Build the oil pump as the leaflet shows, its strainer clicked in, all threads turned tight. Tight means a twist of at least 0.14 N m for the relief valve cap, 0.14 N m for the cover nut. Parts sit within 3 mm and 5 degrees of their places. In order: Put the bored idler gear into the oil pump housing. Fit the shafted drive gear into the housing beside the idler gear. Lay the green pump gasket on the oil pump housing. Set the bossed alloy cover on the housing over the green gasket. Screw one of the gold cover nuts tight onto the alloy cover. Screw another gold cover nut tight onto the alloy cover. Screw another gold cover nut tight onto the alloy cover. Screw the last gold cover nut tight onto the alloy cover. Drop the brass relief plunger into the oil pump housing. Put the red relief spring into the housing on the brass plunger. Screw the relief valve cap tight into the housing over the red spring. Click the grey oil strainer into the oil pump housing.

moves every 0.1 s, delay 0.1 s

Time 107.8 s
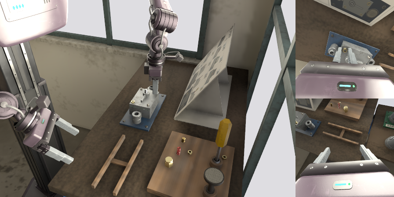C537 R447634370568573506509500400098e351548316 L508644454500600500504500400020e500540520

L499499500501444500500
L499499500500444500500
L499500501500443500500
L499500501500443499500
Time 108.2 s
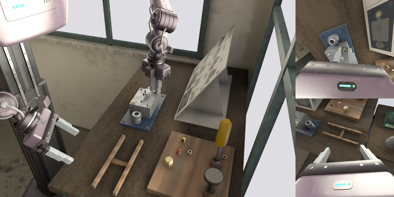C537 R447634370568573506509500400098e351548316 L508644454500600500579500438020e500541519

L499499500500443499500
L499499500500444500500
L499499500500444500500e502500497
L499499500500443500500
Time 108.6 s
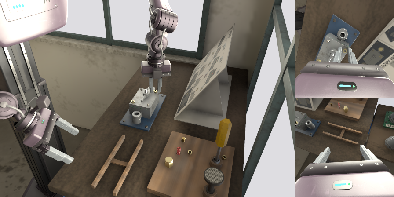C537 R447634370568573506509500400098e351548316 L508644455500600500598500521020e499542520

L499499500500443500500
L499500501500443500500
L499499500500457500480
L499499501500480500500
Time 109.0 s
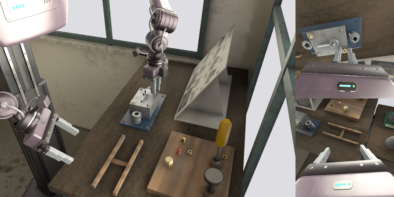C537 R447634370568573506509500400098e351548316 L508644454500600501549500587020e499542520

hold
L499500500
hold
hold
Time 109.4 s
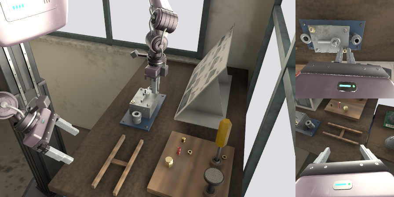C537 R447634370568573506509500400098e351548316 L508644454500600500540500592012e499543520

L499500501500512500500
L499500501500533500500
L499500501500548500500
L499500501500552500500
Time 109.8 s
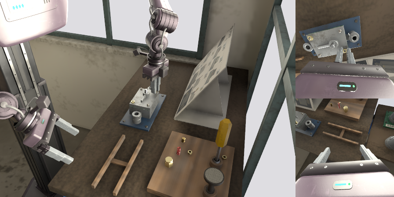C537 R447634370568573506509500400098e351548316 L508644454500600500568500573012e499542520

L499500500500552500500e503497497
L499500500500552500500
L499500500500553500500
L499500500500553500500
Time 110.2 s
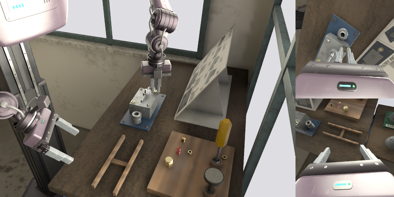C537 R447634370568573506509500400098e351548316 L508644454500600501600500501012e499541520

L498500500500552500500
L498500500500552500500
L498500500500553501500
L498500500500553501500e503496499
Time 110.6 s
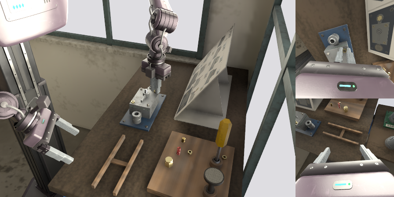C537 R447634370568573506509500400098e351548316 L508644454500600501570500428012e500541520

L498500501500552500500
L498500501500552500500
L498500501500552501500
L498500501500552500500
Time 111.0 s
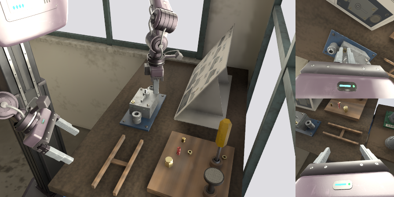C537 R447634370568573506509500400098e351548316 L508644454500600500497500400012e500540519

L498500501500553500500
L498500501500553500500
L498500501500552500500e503496497
L498500501501552501500
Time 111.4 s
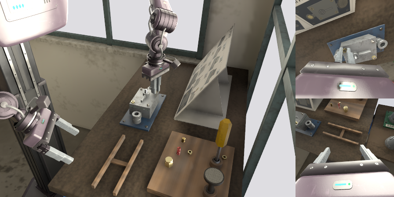C537 R447634370568573506509500400098e351548316 L508644454501600500425500434012e500539519

L498500501501553500500
L498500502500553500500
L498500502500552500500
L498500502500552500500
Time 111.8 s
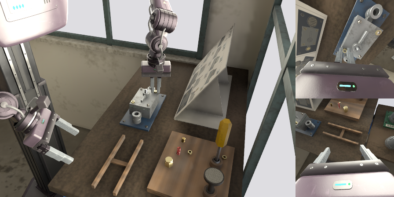C537 R447634370568573506509500400098e351548316 L508644454500600500400500508012e501538519

L499500502500553500500
L499500502501553500500
L499500502501540500500e504497494
L499500501500518500500
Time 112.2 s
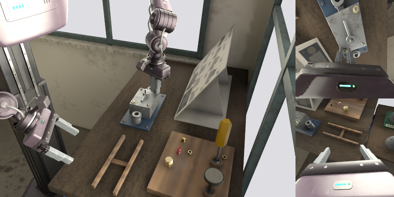C537 R447634370568573506509500400098e351548316 L508644454500600500435500576012e501538518

L499500501500505500500
hold
hold
L499500501500499500510
L499500501500499500509
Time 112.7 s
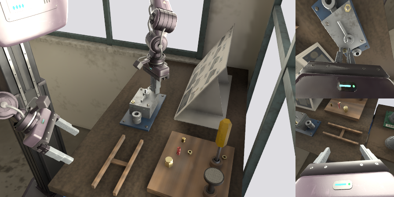C537 R447634370568573506509500400098e351548316 L508644454500600500443500582012e502537518

hold
hold
L500499501500500500500
hold
